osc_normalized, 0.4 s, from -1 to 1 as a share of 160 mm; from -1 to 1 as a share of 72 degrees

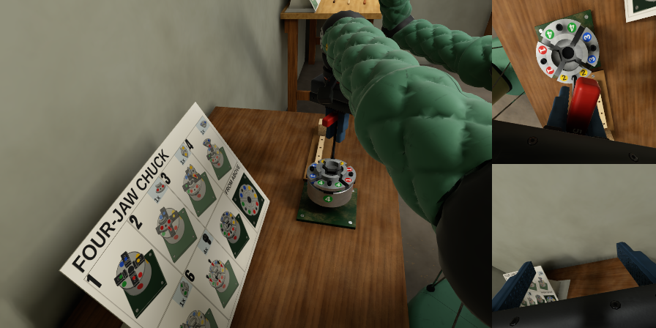R 552 -456 1308, 94 16 -29, 4 -93 -37, 110. L 559 -89 994, 0 0 -100, 73 -68 0, 15. Camera 712 543 1416, 6 -79 -61, -100 -2 -8

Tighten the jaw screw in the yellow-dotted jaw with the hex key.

[0.000, 0.000, 0.000, 0.000, 0.000, 0.000, -1.00, -0.002, 0.008, -0.005, 0.000, -0.003, -0.680, 0.99]
